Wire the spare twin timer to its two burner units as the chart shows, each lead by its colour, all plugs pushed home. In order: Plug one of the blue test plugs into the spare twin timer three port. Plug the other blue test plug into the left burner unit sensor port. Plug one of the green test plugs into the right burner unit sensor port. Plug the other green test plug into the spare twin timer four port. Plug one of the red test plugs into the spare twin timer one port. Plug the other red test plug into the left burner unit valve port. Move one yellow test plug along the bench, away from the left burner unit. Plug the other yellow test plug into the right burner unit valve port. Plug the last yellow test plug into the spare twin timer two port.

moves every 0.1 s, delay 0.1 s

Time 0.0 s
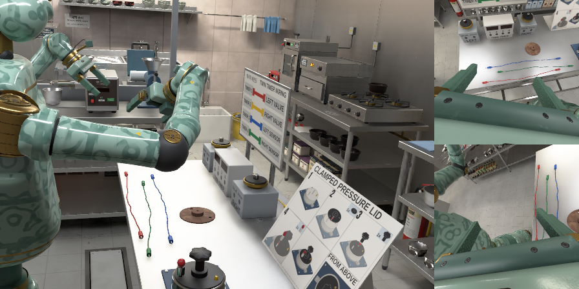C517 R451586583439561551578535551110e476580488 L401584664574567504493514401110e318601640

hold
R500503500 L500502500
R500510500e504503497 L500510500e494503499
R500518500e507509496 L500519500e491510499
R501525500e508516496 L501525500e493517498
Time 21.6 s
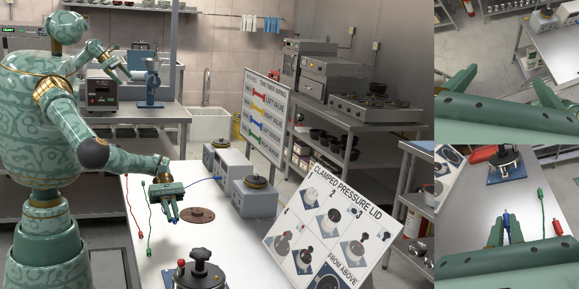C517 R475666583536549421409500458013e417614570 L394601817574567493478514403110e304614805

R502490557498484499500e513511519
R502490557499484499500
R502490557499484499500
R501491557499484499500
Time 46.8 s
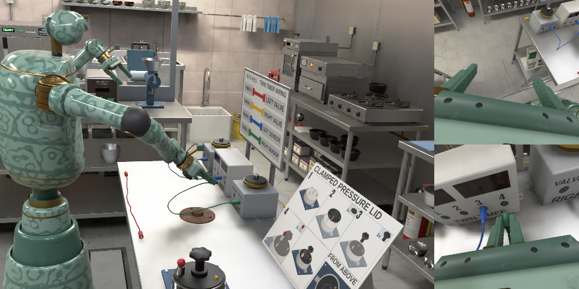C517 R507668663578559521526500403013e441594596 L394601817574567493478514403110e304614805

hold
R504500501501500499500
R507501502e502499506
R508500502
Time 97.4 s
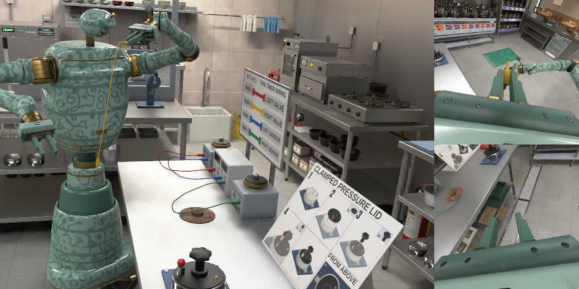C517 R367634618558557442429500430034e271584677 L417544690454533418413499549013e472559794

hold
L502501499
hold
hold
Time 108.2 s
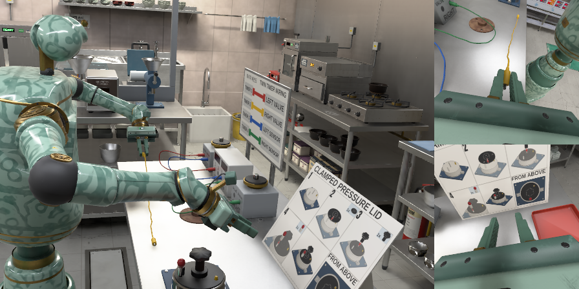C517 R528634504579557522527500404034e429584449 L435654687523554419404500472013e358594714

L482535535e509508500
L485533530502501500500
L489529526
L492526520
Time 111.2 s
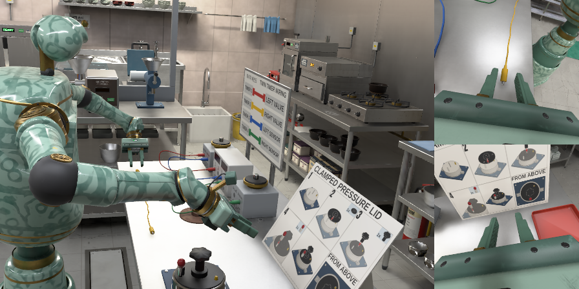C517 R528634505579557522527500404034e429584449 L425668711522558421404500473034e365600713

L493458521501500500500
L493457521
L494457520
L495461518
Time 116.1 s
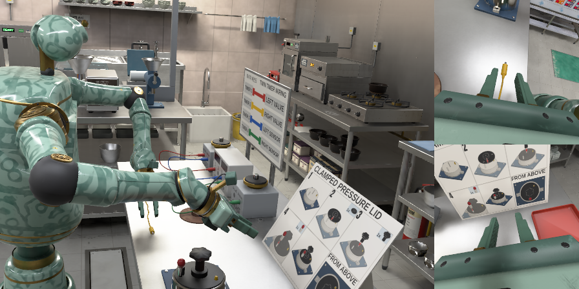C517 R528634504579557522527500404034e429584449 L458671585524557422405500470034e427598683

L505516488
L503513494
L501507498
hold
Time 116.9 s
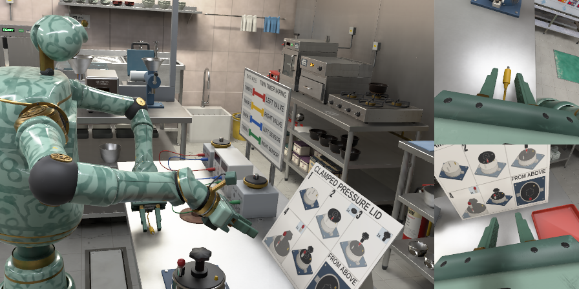C517 R528634504579557522527500404034e429584449 L460677580525557422405501470020e428604679

hold
hold
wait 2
L500488505498497499500
L501477511496493499500
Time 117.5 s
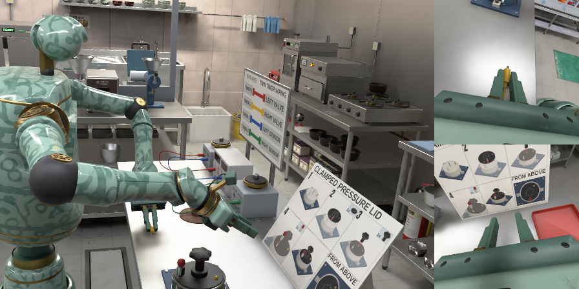C517 R528634504579557522527500404034e429584449 L460676581526556421405501469013e427603681

L507472517496488498500
L513475520496484498500e480501522
L518480521497482499500e481506517
L521485520498481499500e485507512
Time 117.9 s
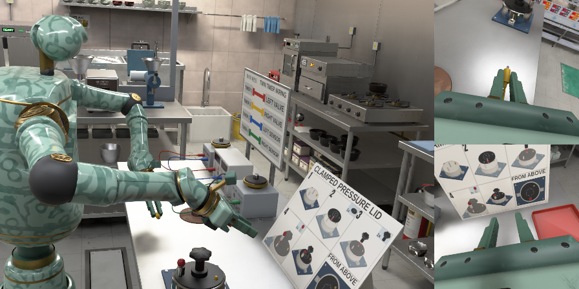C517 R528634504579557522527500404034e429584449 L466665590546551428416500446013e420603689

L523488520499481499500
L522489520499481499500
L522489521499481499500
L521490522499481499500
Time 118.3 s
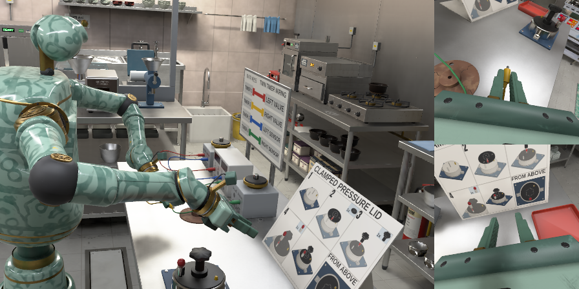C517 R528634504579557522527500404034e429584449 L476660598564550442433500426013e416605692

L521492522500481499500
L521493522500480499500
L521495521500480500500
L521496521500481500500
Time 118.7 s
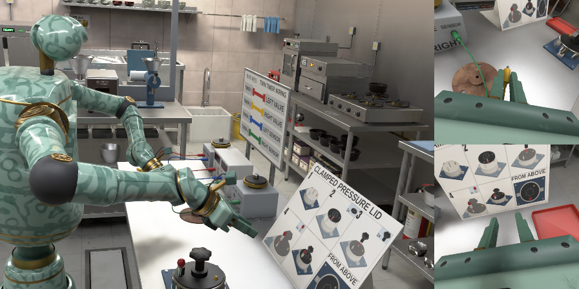C517 R528634504579557522527500404034e429584449 L485658607578549462456499410013e415607692

L520498522501481500500
L520500522501481501500
L519501522500481502500
L520502522500481502500
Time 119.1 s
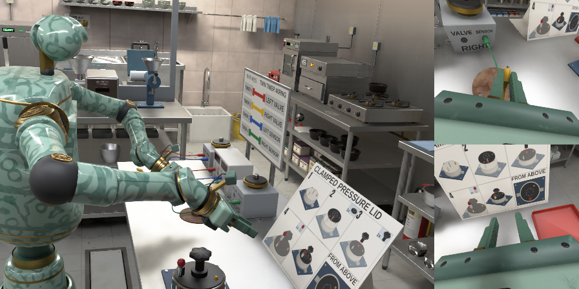C517 R528634504579557522527500404034e429584449 L492658615584551482479499402013e417610689

L520503522501481501500
L519504522501481502500
L520505522500481502500
L522507522500481502500
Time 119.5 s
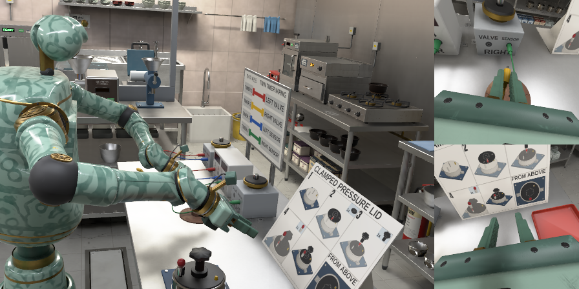C517 R528634504579557522527500404034e429584449 L501660625585553505506500400013e420614683

L525511520500484502500
L526513517499487503500
L523513512499492502500
L517511507500496502500
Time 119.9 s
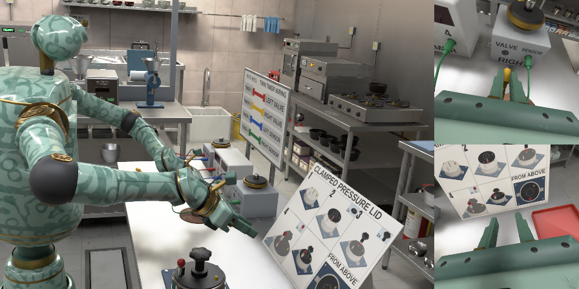C517 R528634504579557522527500404034e429584449 L512665632580556521526499403013e424616676

L509506503
L502501501500500500500
hold
hold
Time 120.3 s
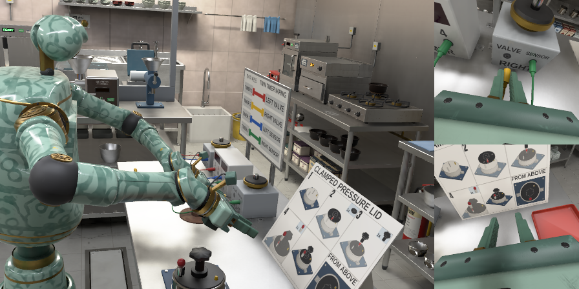C517 R528634505579557522527500404034e429584449 L514667633579557522527500404013e425617674

hold
hold
L503499501
L507499504500499501500
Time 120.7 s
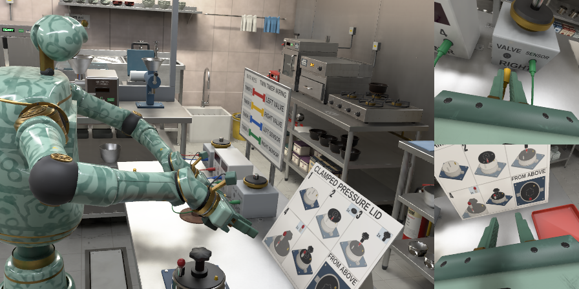C517 R528634504579557522527500404034e429584449 L515667633579557522527500404013e426616674

L508500505
L508499505
L507499504
L507499504499499500500
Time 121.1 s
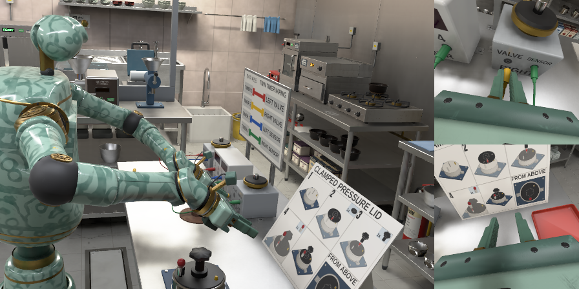C517 R528634504579557522527500404034e429584449 L518666635579557522527500404013e427615673

L506500503
L506499502500500500500
L507499502
L508499502
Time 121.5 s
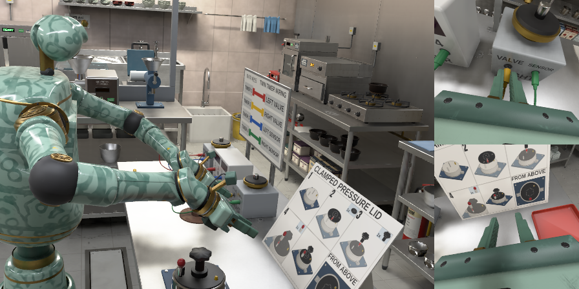C517 R527634504579557522527500404034e429584449 L520667636578558523528500404013e428615672

L509499503
L510499503
L510499503
hold
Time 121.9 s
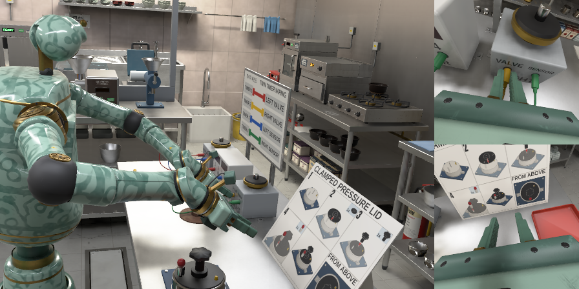C517 R527634504579557522527500404034e429584449 L522667636578559523528500404013e429614671

hold
L502499501
L499499500
L498499499
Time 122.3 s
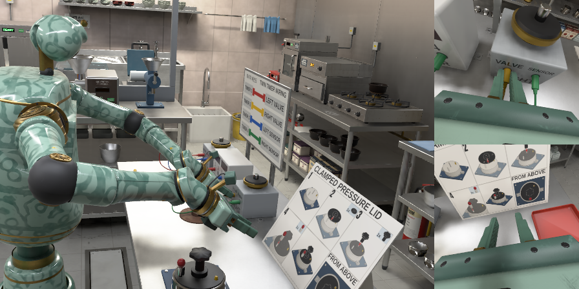C517 R528634504579557522527500404034e429584449 L522667636578558523528500404012e428615671

hold
hold
hold
L498499499500500500522
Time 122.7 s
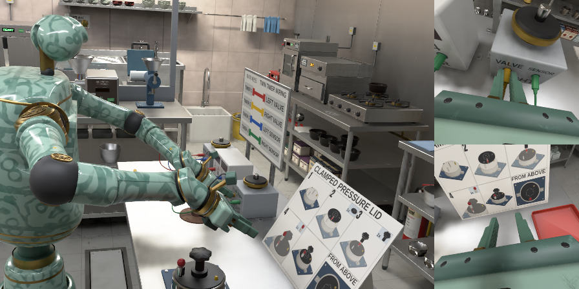C517 R528634505579557522527500404034e429584449 L522667636578558523528500404012e428615671

hold
hold
hold
hold
hold
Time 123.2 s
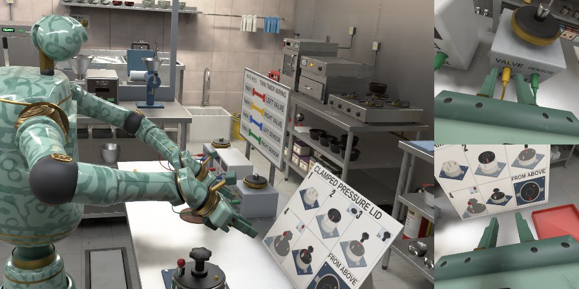C517 R528634504579557522527500404034e429584449 L522667636578558523528500404034e428615671

L494490498
L487481496
L481472495e496489514
L478467494
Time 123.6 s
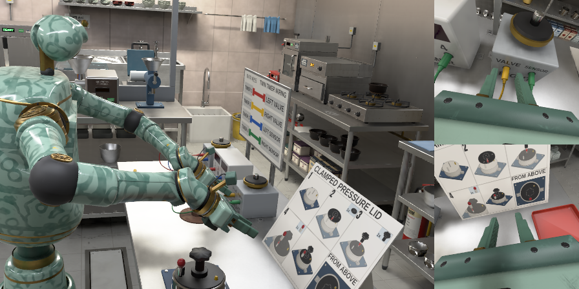C517 R528634505579557522527500404034e429584449 L516658634579558523528500404034e427613675

L475462492500500499500
L474460491
L475462492501500499500
L478468493
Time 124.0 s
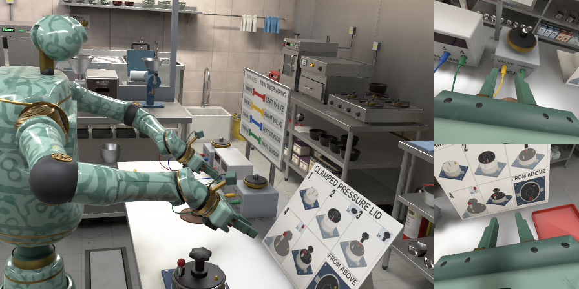C517 R528634504579557522527500404034e429584449 L505643631579556523528500404034e425608680

L483475495
L489482497
L494491499
hold
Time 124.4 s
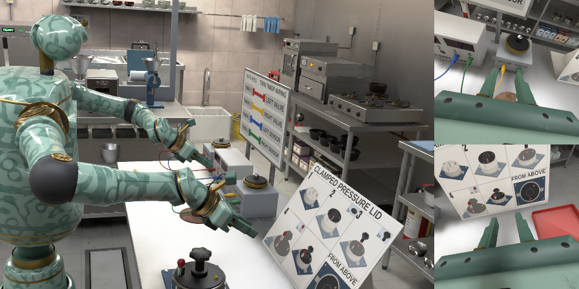C517 R528634504579557522527500404034e429584449 L501637630579556523528500404034e425606682

hold
L500499499500500499500
hold
hold
B500499500
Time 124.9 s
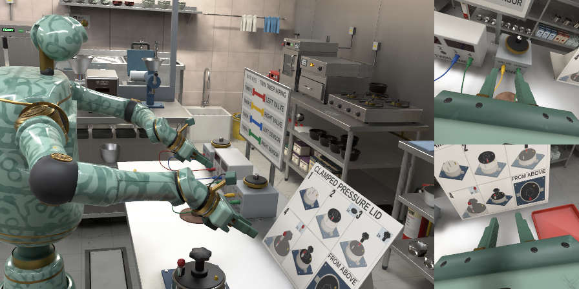C517 R528634504579557522527500404034e429584449 L501637630580556523528500404034e425606682

B500494500
B500484500
B499472500
B499463500
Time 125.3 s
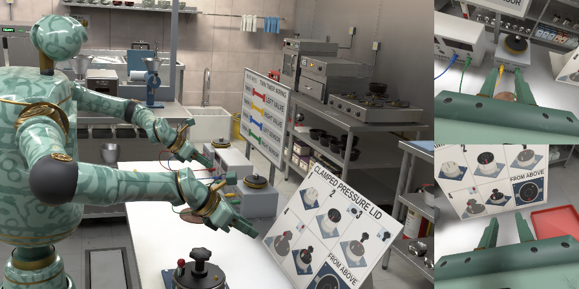C517 R529634501579557522527500404034e431584442 L502637626580556523528499404034e426606676

B499457501
B499455501
B499457501
B499462500
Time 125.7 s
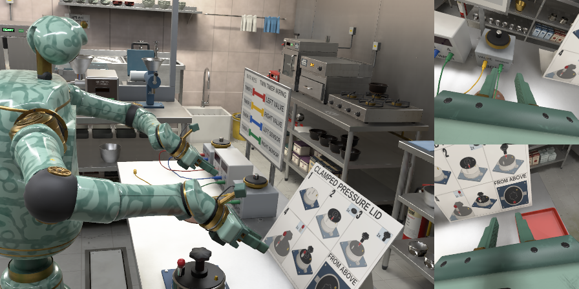C517 R534634481579557523527500404034e435584425 L507637606580556523528500404034e430606658

B499469500
B499479500
hold
hold
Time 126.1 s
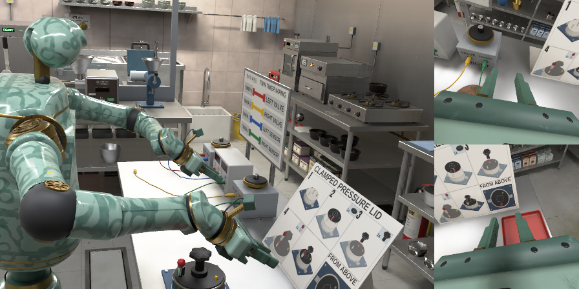C517 R536635472579557523527500404034e437584416 L509637597580556523528500404034e433606649

hold
hold
hold
hold
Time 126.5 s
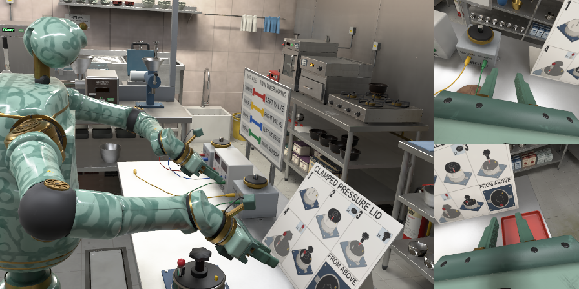C517 R536634472579557523527500404034e437584416 L509637598580556523528500404034e433606650

hold
hold
hold
L498500501500499500500
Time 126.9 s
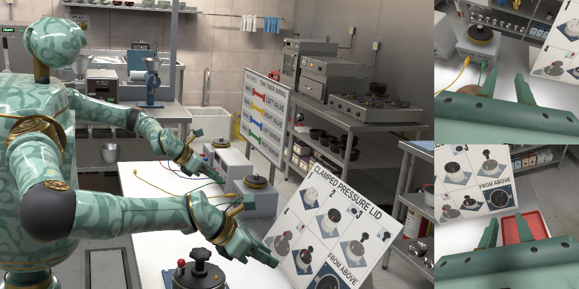C517 R536634472579557522527500404034e437584416 L509637598580556523528500404034e433606650

L490502511500495499500
L480504523501491499500
L471505534501486498500
L465507541501482498500
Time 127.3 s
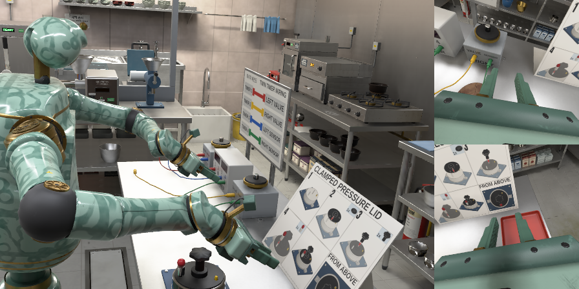C517 R536634472579557523527500404034e437584416 L504638604578555530536500407034e428609653

L461508544501481498500
L460509545502480498500
L460508546502480498500
L460509546502480499500
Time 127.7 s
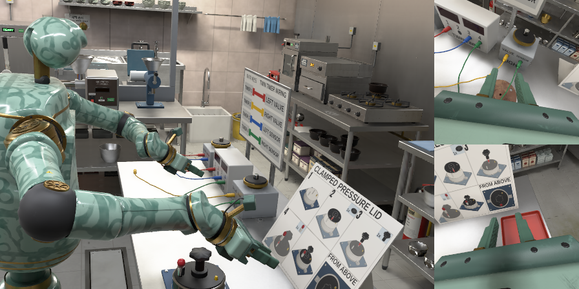C517 R536634472579557523527500404034e437584416 L488641623569552551560499420034e417616660

L459508545501480499500e469514512
L458509545501479499500e467514510
L458509545502479500500
L460509543501480500500e459525501
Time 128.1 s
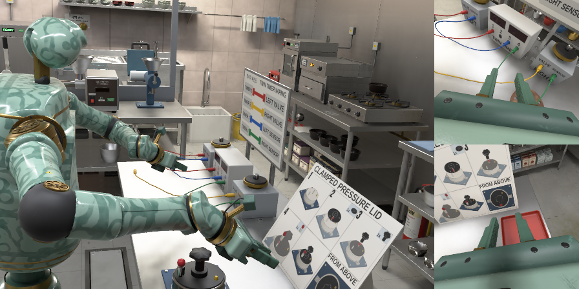C517 R536634472579557523527500404034e437584416 L472645642553550569580499439034e403622666

L464508539501482500500e454538490
L466507536501484500500e456539484
L465507536501484500500e459530486
L462508538500482500500e462520489
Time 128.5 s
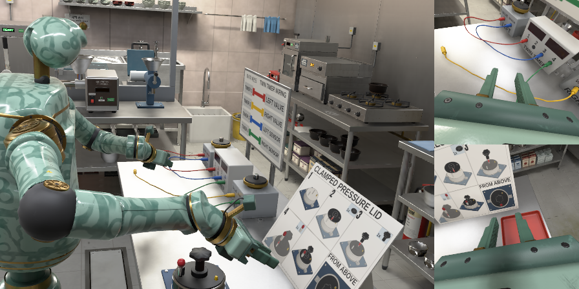C517 R536634472579557523527500404034e437584416 L458648658535550579592499460034e385635663

L459509541499480501500e463514490
L457510542499480501500e464512489
L458511542499480501500e467511488
L459514541498480501500e471508489
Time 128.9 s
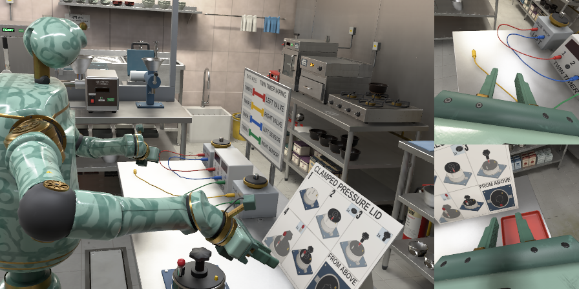C517 R536634472579557523527500404034e437584416 L439653678509552585599500489034e370639660

L463518537498481500500e476501495
L469524531498484500500
L478527524498487500500
L488525515498491500500
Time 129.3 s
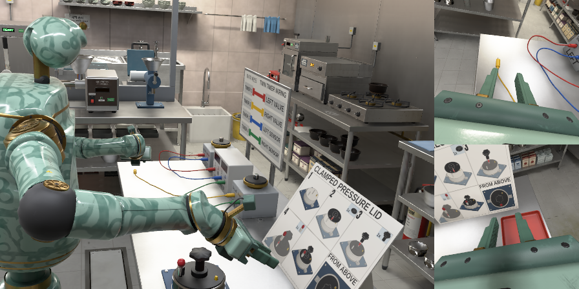C517 R536634472579557523527500404034e437584416 L428660690492555583599500510034e362637660

L495518508498495500500
L498509503
hold
hold
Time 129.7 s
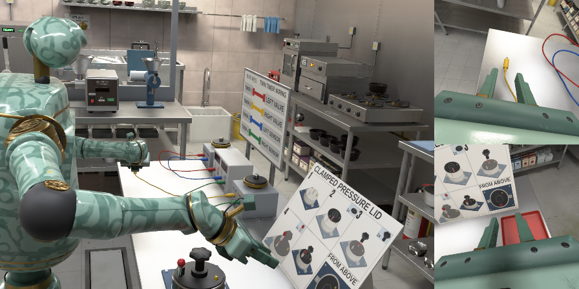C517 R536634472579557523527500404034e437584416 L426667693486556582599500517034e362637661

hold
L498504509
L496508519500499500500
L494511526
